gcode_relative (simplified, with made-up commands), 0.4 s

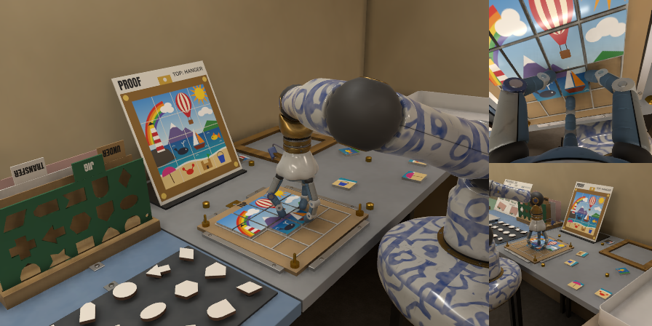R 407 132 851, 0 0 -100, -62 -78 0, 52, tips 0 -34 146, 30 17 146, -29 17 147. Base. Camera -178 769 1321, 71 -59 -37, -66 -75 -6

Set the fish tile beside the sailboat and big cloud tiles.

G91 G1 X0.0 Y0.2 Z1.8 A0.0 B0.0 C0.0 S59.3
M100 (thumb) 0.0 -4.3 -0.3
M100 (index) 3.0 2.5 -0.3
M100 (middle) -2.6 1.8 0.1
